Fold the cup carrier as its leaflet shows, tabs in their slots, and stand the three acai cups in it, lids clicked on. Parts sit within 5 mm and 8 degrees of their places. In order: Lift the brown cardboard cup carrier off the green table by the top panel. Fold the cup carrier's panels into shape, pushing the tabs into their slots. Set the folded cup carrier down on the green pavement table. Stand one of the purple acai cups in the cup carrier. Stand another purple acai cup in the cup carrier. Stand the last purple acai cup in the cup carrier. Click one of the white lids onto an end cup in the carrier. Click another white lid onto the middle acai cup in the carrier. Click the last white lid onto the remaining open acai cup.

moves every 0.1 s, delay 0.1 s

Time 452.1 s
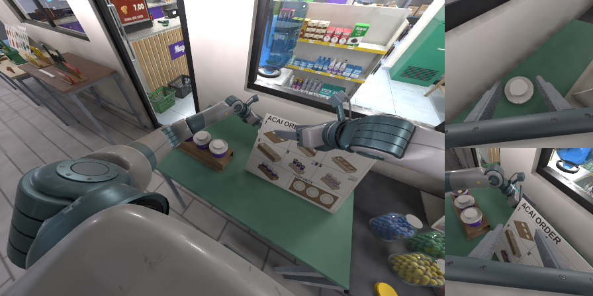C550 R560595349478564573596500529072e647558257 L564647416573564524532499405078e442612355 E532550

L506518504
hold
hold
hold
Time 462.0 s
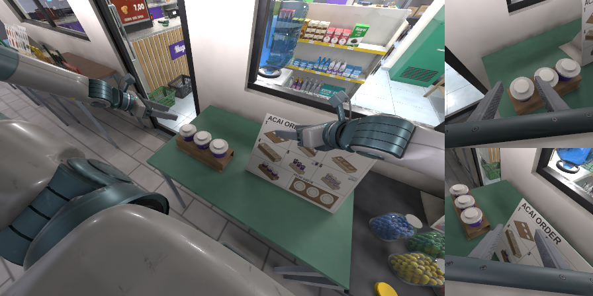C550 R560595350478564573596500530072e648558257 L443605389560564548562500422072e367504308 E532550

L490471490
L494484494
L497493497
hold
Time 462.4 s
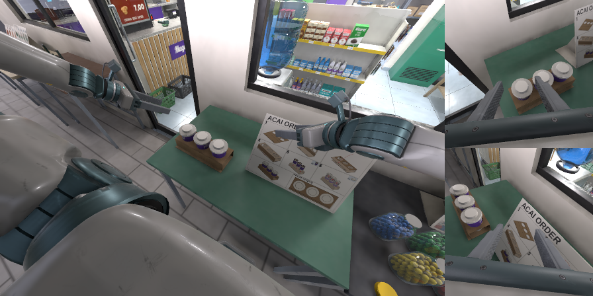C550 R560595350478564573596500530072e648558258 L440595387560564547562500422072e375489303 E532550

hold
hold
hold
hold
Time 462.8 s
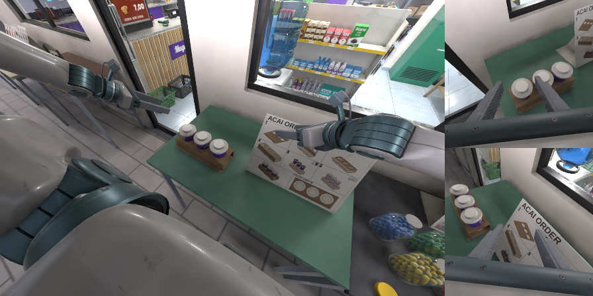C550 R560595350478564573596500530072e648558258 L440595386560564547562500422072e375488303 E532550

L501499498
hold
hold
hold
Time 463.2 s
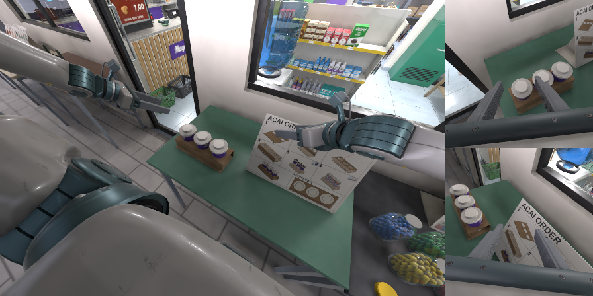C550 R560595350478564573596500530072e648558258 L440595386560564547562500422072e375488303 E532550

hold
hold
hold
hold
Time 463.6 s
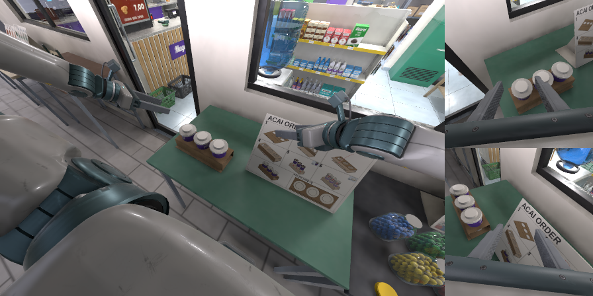C550 R560595350478564573596500530072e648558258 L440595386560564547562500422072e375488303 E532550

done
